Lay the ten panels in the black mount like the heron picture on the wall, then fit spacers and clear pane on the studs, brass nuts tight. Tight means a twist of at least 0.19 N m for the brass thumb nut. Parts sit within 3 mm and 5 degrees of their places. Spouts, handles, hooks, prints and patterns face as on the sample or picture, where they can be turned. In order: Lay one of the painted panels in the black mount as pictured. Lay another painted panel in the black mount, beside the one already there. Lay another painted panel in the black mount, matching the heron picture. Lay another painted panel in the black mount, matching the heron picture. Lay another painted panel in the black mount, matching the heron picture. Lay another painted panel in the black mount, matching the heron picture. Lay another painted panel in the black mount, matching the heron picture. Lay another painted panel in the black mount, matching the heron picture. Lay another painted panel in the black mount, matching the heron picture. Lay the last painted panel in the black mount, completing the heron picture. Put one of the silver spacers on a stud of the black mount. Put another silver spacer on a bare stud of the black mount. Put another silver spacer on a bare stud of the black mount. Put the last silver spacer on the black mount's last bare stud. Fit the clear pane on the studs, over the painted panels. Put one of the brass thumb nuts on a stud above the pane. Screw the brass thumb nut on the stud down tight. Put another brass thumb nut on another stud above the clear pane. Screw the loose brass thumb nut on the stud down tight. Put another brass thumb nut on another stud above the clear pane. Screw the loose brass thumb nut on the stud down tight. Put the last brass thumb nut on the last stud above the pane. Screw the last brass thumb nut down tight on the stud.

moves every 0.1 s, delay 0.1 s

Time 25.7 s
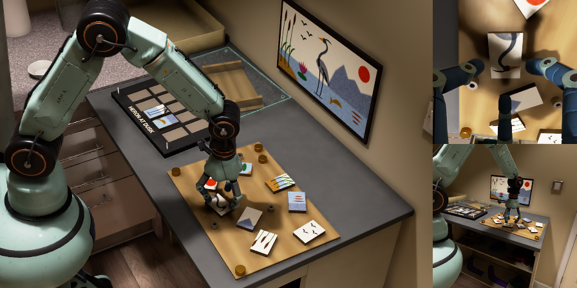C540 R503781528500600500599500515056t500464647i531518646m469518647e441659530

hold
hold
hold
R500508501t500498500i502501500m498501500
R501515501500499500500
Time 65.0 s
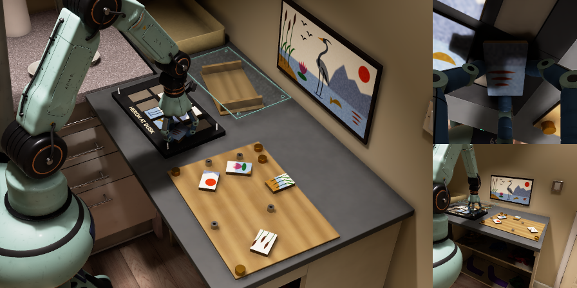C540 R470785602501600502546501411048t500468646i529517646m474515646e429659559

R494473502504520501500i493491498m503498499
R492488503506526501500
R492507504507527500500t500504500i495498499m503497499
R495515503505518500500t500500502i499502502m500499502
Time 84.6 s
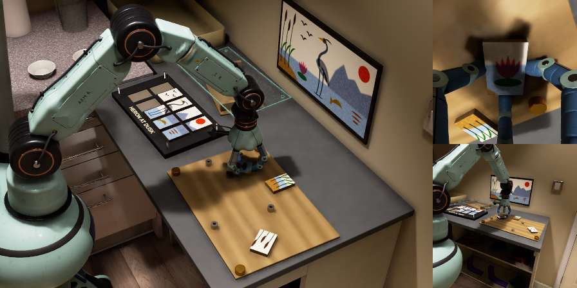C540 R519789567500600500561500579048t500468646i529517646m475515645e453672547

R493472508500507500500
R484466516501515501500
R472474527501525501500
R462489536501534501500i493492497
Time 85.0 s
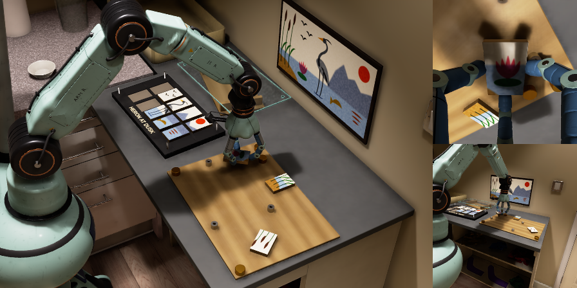C540 R514777572500600501573499568048t500468646i529517646m475515645e445665548

R458497541501539501500
R458500541502539500500m503499500
R459500540502539500500
R458500541502539500500
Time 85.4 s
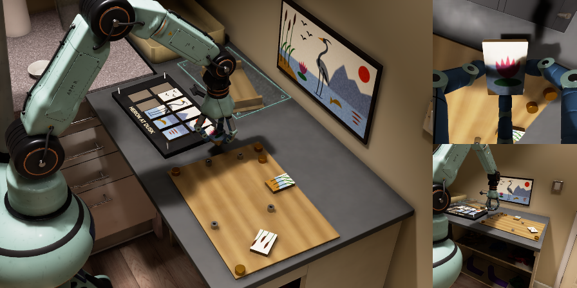C540 R496776590501600503598498518048t500467646i529517646m475515646e435660553

R457500541502540500500
R457500541502540500500
R458500541501539499500
R457500541501540499500
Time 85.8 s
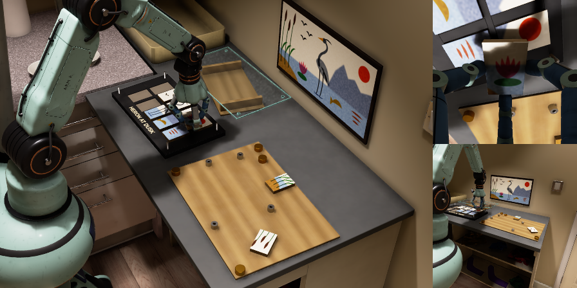C540 R477775608504600504591498460048t500467646i529517646m475515646e427658559

R457500542501540499500
R458500541501540499500
R458500542501540498500i493492497m502499499
R459501540501539498500
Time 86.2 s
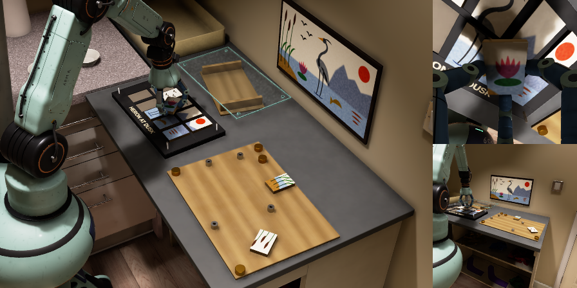C540 R461775624507600502559497419048t500467646i529517646m475515646e422658565

R462507537501536499500
R467513532501531499500
R480516520500520499500
R492515508500508500500
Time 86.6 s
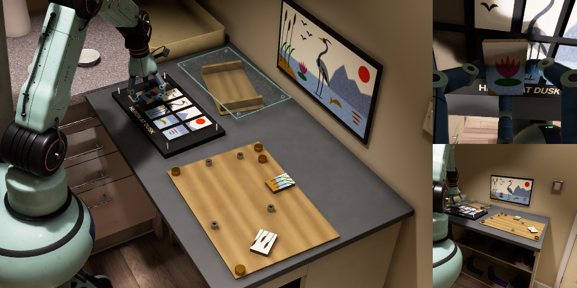C540 R444778640510599498510497401048t500467646i530517646m475515646e417663576

R498509502
R500504500m501499500
R500501500501500500500
R500500499
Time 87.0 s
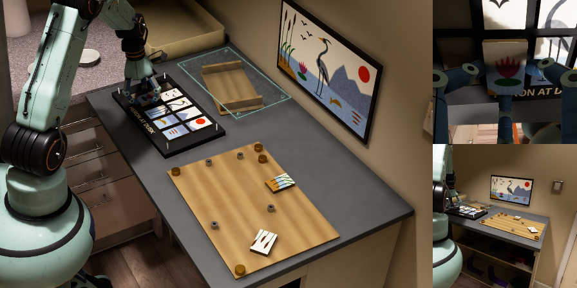C540 R442783642510599497503497400048t500467646i530517646m475515646e417665580

hold
R501500500
R501504500
R501508499501501501500
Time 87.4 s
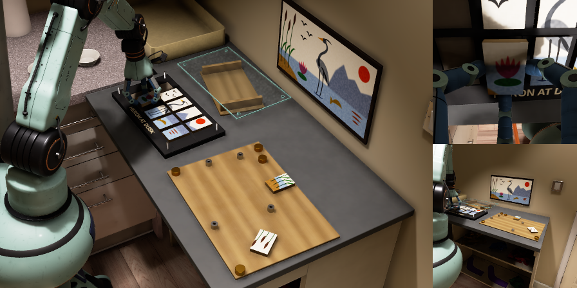C540 R442783642510599498503497400048t500467646i529517646m475515646e417665580

R500508499
R500506499
R500504500
hold
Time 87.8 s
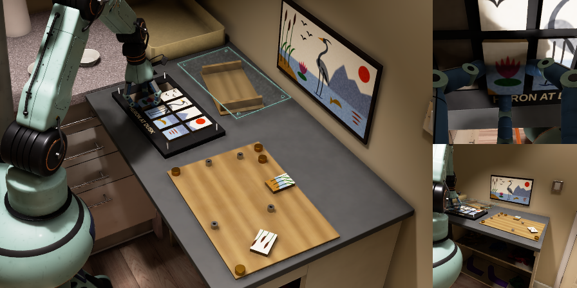C540 R442786642509600498502498400048t500467646i529517646m475515646e418666581

R499501500
R498500500
R498500500
hold
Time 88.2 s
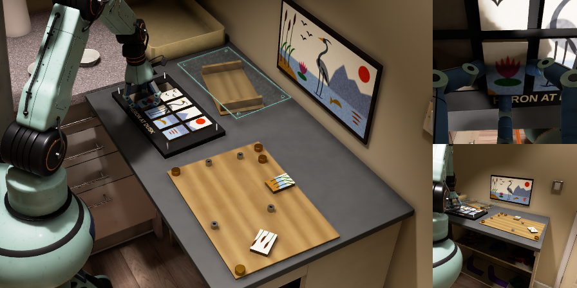C540 R442786642509600498502498400048t500467646i530517646m475515646e418666581

hold
R499500500
R499500501
hold
hold
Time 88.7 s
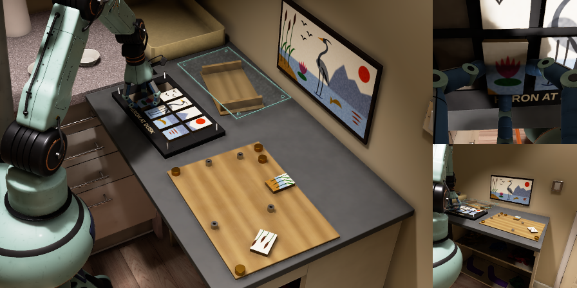C540 R441786642509600498502498400048t500467646i530517646m475515646e418666581

hold
Rt500503499i496496499m501500500
Rt500501500i500500501m501500500
Rt500498500i502501500m498501500
Rt500498500
hold
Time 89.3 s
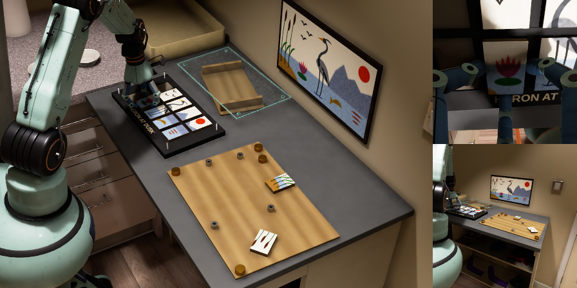C540 R441786642509600498502498400050t500466647i531518647m475515646e418666581

Rm498501500
R500496500500500501500i499499500
R501488499501500503500
R509479492501500505500i499500500m497501500
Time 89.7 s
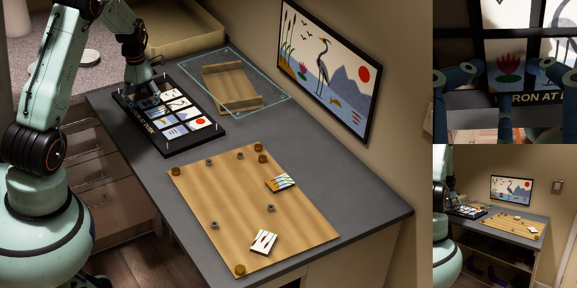C540 R441785642508600498502498400053t500465646i531517646m472516646e418665580

R522473481501500506500t500499500
R533478470501500505500i500501500
R541490462m498501500
R545498458500501501500
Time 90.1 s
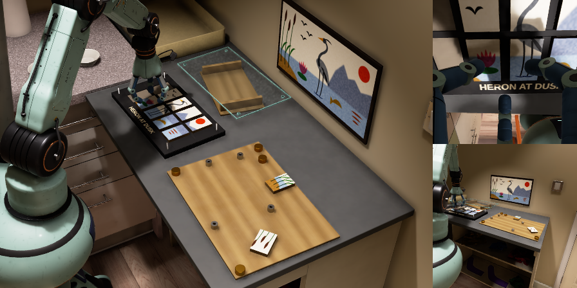C540 R450776634501600500502500400054t500464646i530517646m470517646e421661572

R547500457
R547500457
R547500457
R546500457499501499500
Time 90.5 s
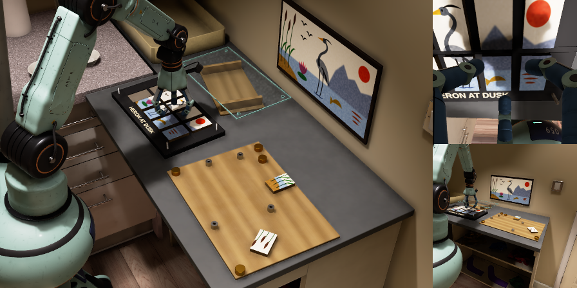C540 R470776616500600501501501400056t500464646i531518646m469518646e427659563

R546500457
R546500457500501500500
R546500457
R547500458
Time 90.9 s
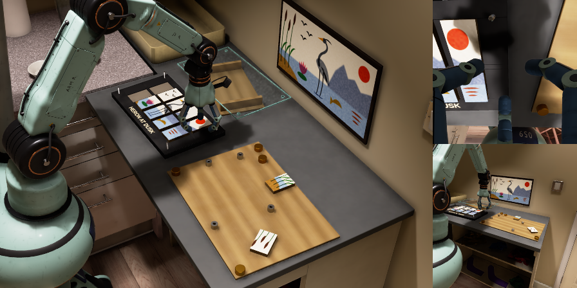C540 R490776597499600501500501400056t500464646i531518646m469518646e435660555

R547501458499501499500
R546501458
R546500458
R547500457
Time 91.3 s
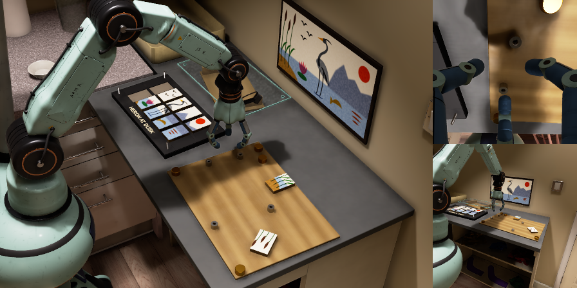C540 R510776578500600501499501400056t500464646i531518646m469518646e444665550

R546500457
R545503458500501499500
R542507461
R532511471
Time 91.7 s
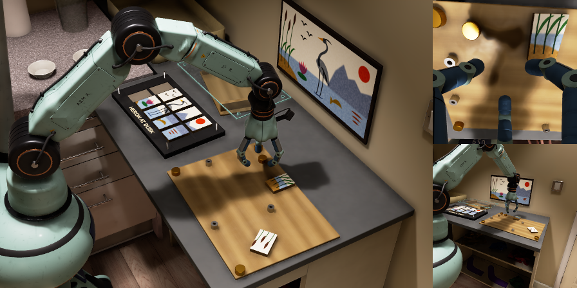C540 R533776557500600501498501400056t500464646i531518646m469518646e459676541

R518515484
R506513494
R501507499
hold
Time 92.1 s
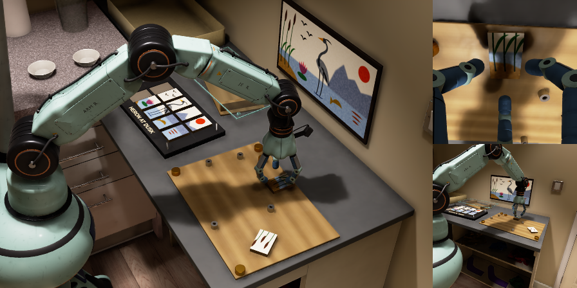C540 R540782550500600501498501400056t500464646i531518646m469518646e463680539

hold
hold
R500507500499501500500
R500514500499502500500
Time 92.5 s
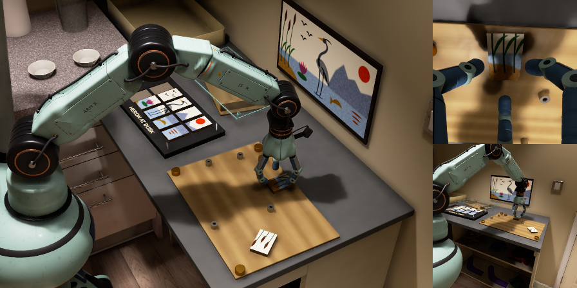C540 R540783550500600500497500400056t500464646i531518646m469518646e463681540

R500517500
R499515500
R499510500
hold
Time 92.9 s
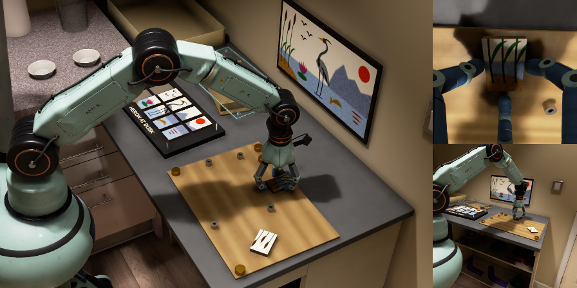C540 R540789550500600500496500400056t500464646i531518646m469518646e465683540

R500500500
hold
Rt500506500i496497500m504498500
Rt500512500i490494500m510495500
Rt500509500i494496500m510494500
Rt500501499i499498499m501499500
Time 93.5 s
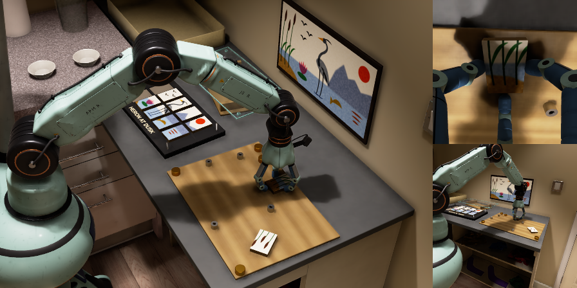C540 R540789550500600500496500400048t500468647i528518647m474515646e465683540

Rt500504498i495494498m501499499
Rt500507497i491492496m504498497
Rm505497498
Rt500509498i491492497m505497498
hold
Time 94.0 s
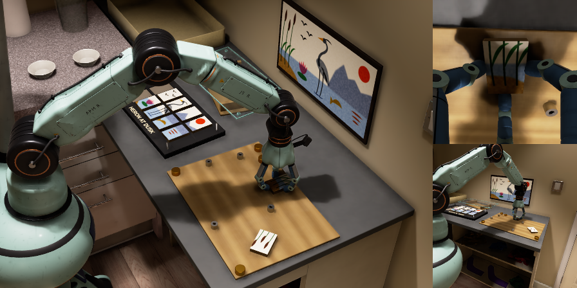C540 R540789550500600500496500400047t500468647i528518646m476514645e465683540

hold
R500492500
R499483501
R492472508
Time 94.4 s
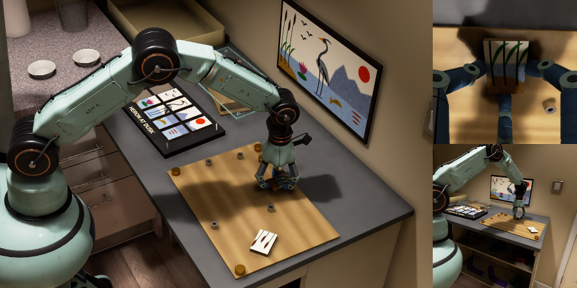C540 R540787550500600500496500400046t500468647i528518647m476514645e465683540

R483467517
R471476528
R462490537500499500500
R458497542
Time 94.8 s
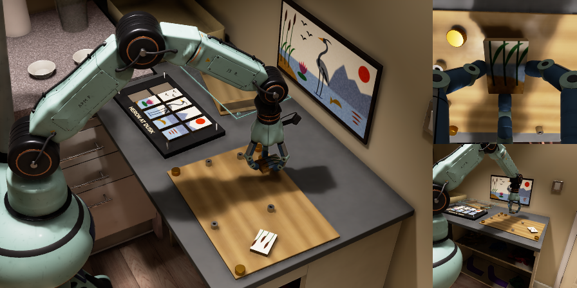C540 R530776560501600500496500400046t500468647i528518647m476514645e457674542

R457499542500499499500i492491497m505498499
R457500542
R457500541499499500500
R457500542499499500500
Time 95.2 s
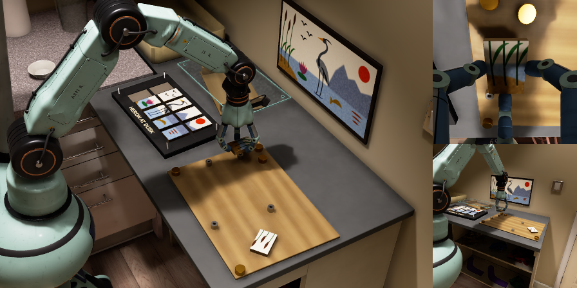C540 R509776580502600499498499400046t500468647i528518647m476514646e443664551

R457500542500499499500
R458500542
R457500542
R457500542500499500500
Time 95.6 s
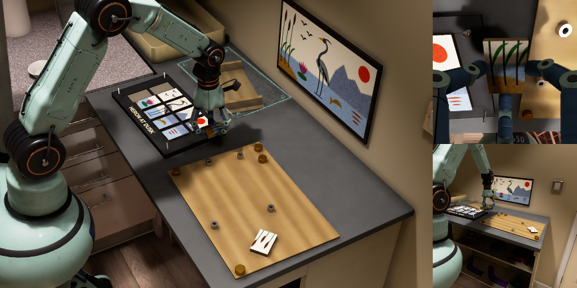C540 R493776596504600498499498400046t500468647i528518647m476514646e436661555

R457500542500499499500
R458499541500499499500
R457500541
R458500541500499500500
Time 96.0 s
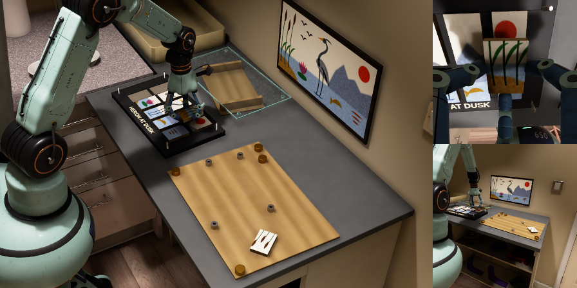C540 R471776617506600498500498400046t500468647i528518647m476514646e427660564

R458500542500499499500
R457500542t500509497i492490497m504499499
R458500541500500500500
R458500542500499499500
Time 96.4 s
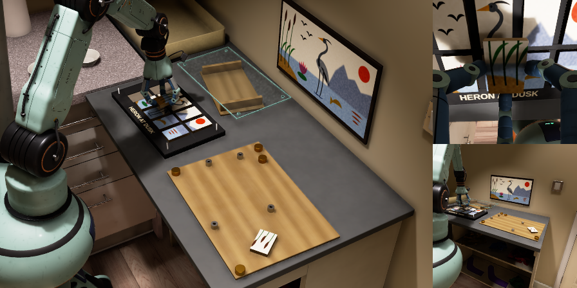C540 R455775633507600497501497400046t500468647i529518647m476515646e422661571

R458502541500499499500
R461507538
R467512533500499500500
R479515521
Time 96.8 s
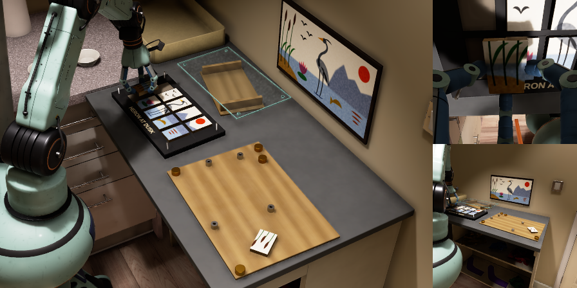C540 R436778652509600496503496400046t500469647i529518647m477515646e414668584

R491515509
R498510501
hold
Rm502498499
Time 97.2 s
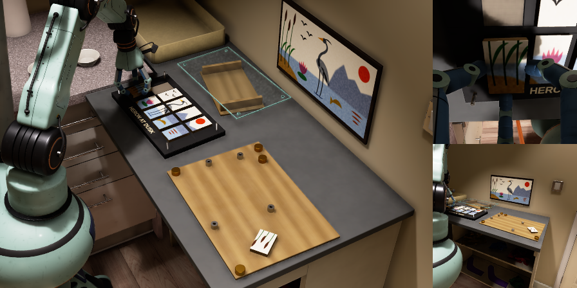C540 R434783654508600497503496400046t500469647i529518647m477515646e414670587

hold
R501500501
R502504501501501500500
R502507502501502500500
R502505501
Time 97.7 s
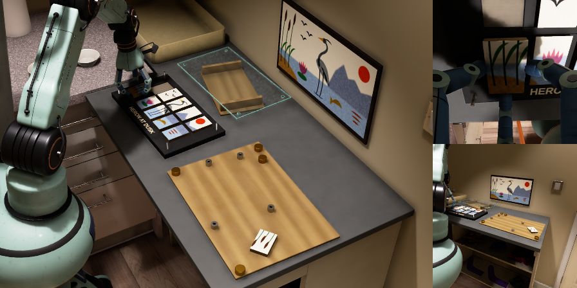C540 R434783655508600497502497400046t500469647i529518647m476515646e414670588

hold
hold
hold
R501500501 B499500500
R504500501 B496501500
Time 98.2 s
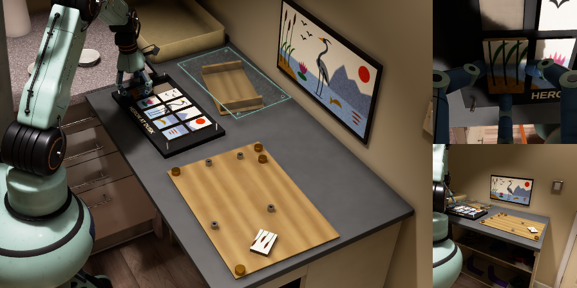C540 R434784655508600498501497400046t500469647i529518647m476515646e415671588

R507500501i490491496 B493501500
R509500502 B490502500
R510500502 B489502500
R511500503 B488502500
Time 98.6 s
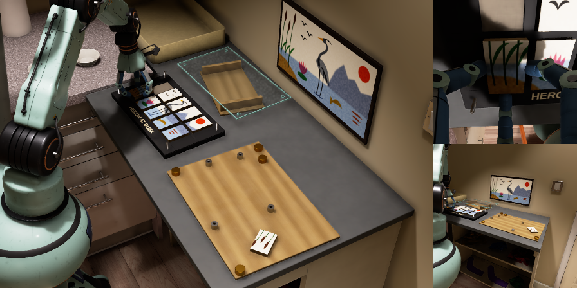C540 R435784655508600498501497400046t500469647i529518647m476515646e413672588

R510500502 B489501500
R507500501 B492501500
R504499501 B496501500
R503500501
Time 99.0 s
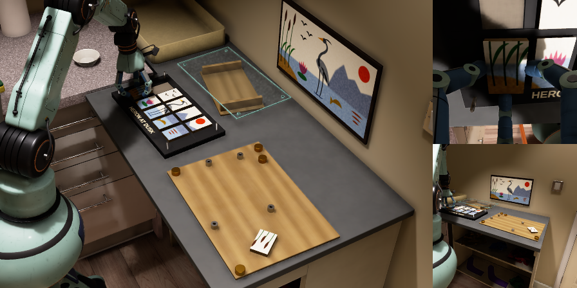C540 R434784655508600498501497400046t500469647i528518647m476515646e410673588

hold
hold
hold
hold
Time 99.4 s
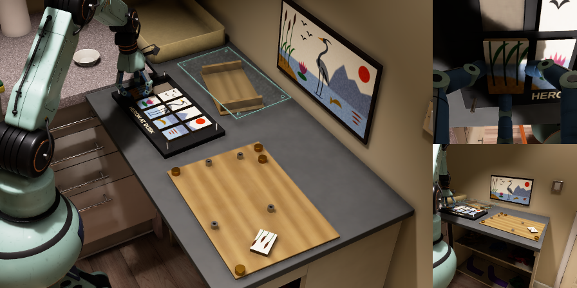C540 R435784655508600498501497400046t500469647i528518647m476515646e410673588

hold
R499500500
R497501500500499499500
R498503500
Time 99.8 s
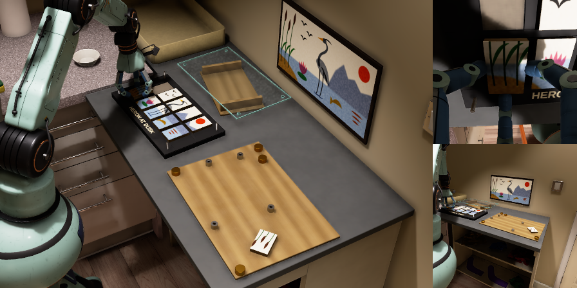C540 R434785655508600498501497400046t500469647i528518647m476515646e410673588

R499505500
hold
R499502500
hold
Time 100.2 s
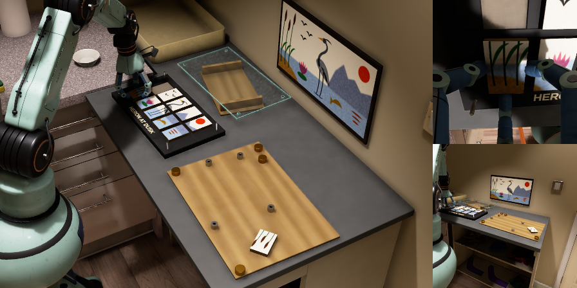C540 R434786655509600498502497400046t500469647i528518647m476515646e410674588

R498500500
hold
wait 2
Rt500504499i495495499m501499500
Rt500499500i499500500m500499500
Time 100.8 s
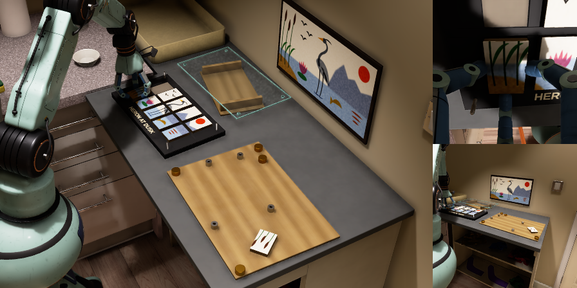C540 R433786655509600498502497400046t500469647i528518647m476515646e410674588

Rt500498500i502501500m498501500
Rt500496500i503502500m496502500
Rm497502500
hold
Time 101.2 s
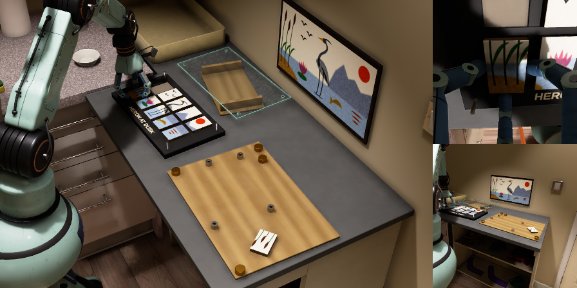C540 R433786655509600498502497400052t500465647i531520647m473516646e410674588

hold
hold
R500496499500500501500
R500488499500500503500
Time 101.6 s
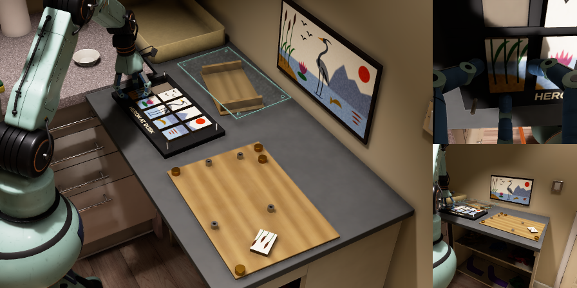C540 R433786655509600498502497400055t500464647i532520647m472517646e410674588

R506480491501499505500i499498500m498501500
R515474477502498506500
R523478463501496506500m497501501
R528488453500495503500
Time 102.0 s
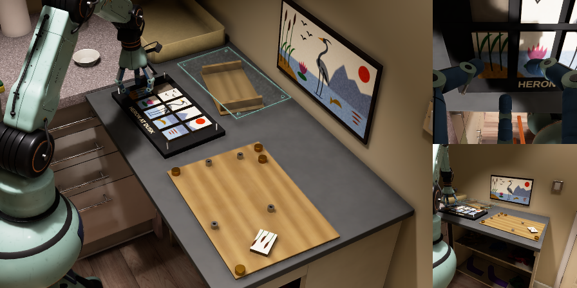C540 R439776646501600500506500400055t500464647i531519647m470518646e413666578

R530497448500495501500
R531500447500494500500
R531500447499494500500
R531500447499495500500
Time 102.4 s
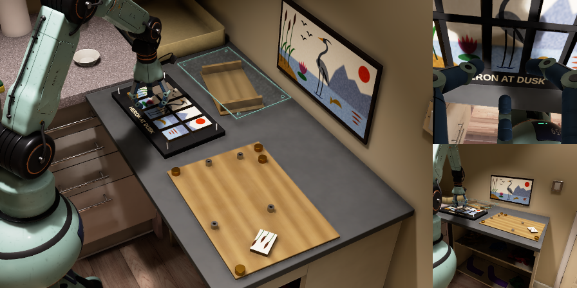C540 R452775622500600500514500401056t500464647i531519647m469518647e416659565

R531500447500495500500
R531500447500494500500
R532500447499494499500
R531500448499494499500
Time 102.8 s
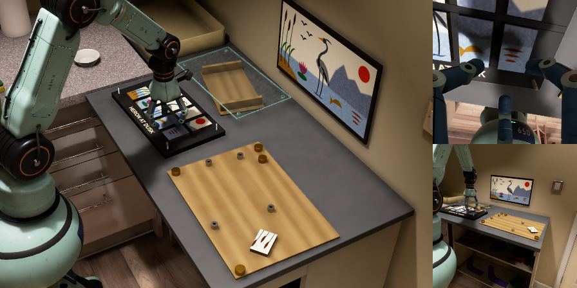C540 R464775602500600501521501402056t500464647i531519647m469518647e418657556

R531500447499494500500
R532500447499494500500
R532500447499494500500
R531500447499495499500
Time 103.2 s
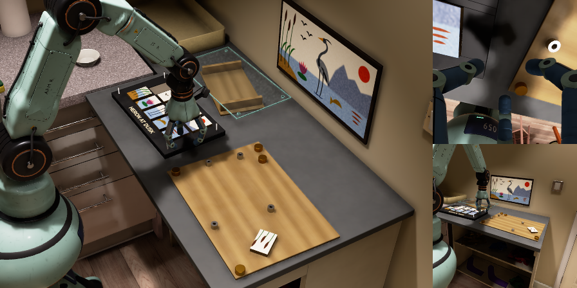C540 R479775576500600500531500405056t500464647i531519647m469518647e423655545

R531500447500495499500
R532500447500494500500
R532500447499494500500
R532501447499494499500
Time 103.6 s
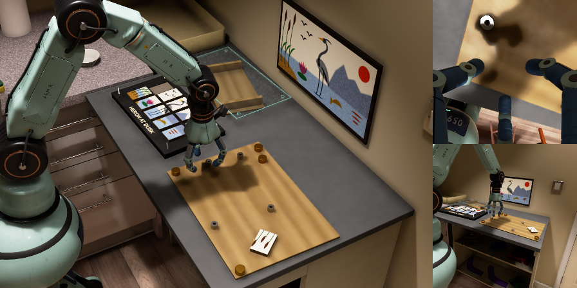C540 R491775555500600501538501408056t500464647i531519647m469518647e427656539

R532501448499494499500
R531500448499494500500
R531500447499494500500
R532500447499495499500
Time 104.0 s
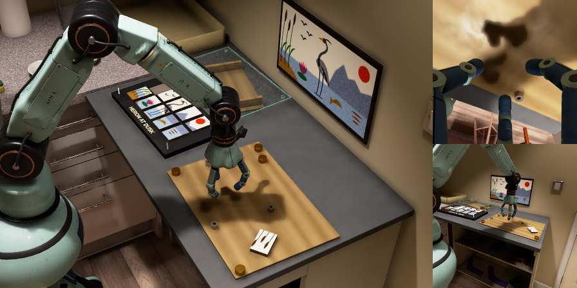C540 R507775529500600500547500412056t500464647i531519647m469518647e437662530

R532501448500495499500
R531501448500494500500
R530503449499494500500
R528507452499495499500
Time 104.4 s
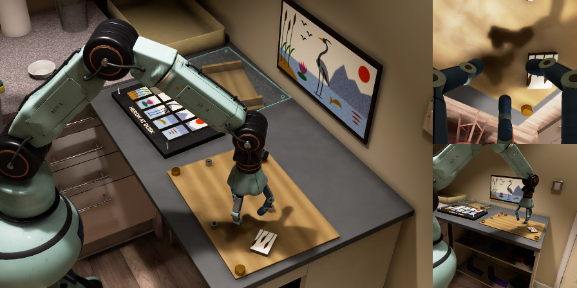C540 R519776508500600501554501416056t500464647i531519647m469518647e444668522

R522511463499496499500
R512515481
R504513494
R500506499
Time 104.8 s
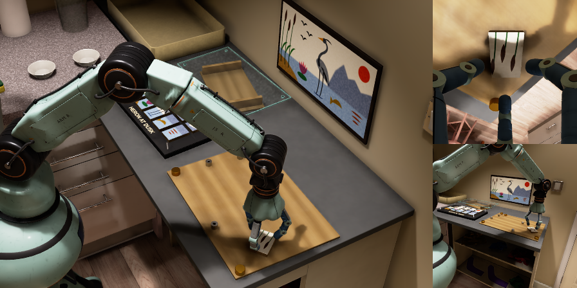C540 R527781495500600500557500418056t500464647i531519647m469518647e453677514

hold
hold
hold
R501507500t500498500i502500500m498501500
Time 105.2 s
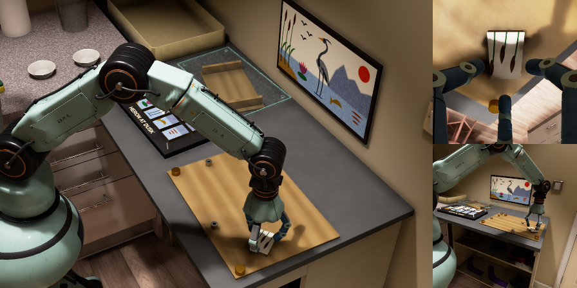C540 R526782495500600499557499418056t500464647i531519647m469518647e453677514

R502514500501500500500
R501518500
R500516500
R500509500
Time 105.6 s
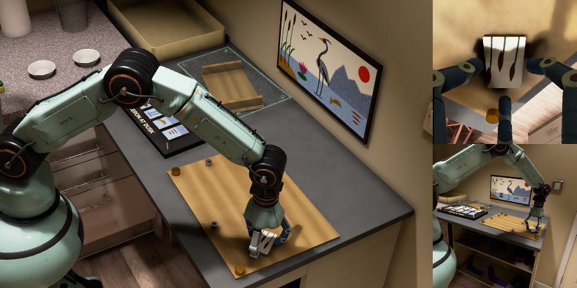C540 R527787495500600500557500418059t500462647i532518647m467519647e455680514

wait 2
R500500500
Rt500507500i494497500m506497500
Rt500513500i489494500m511494500
Rt500513500i489494500m511494500
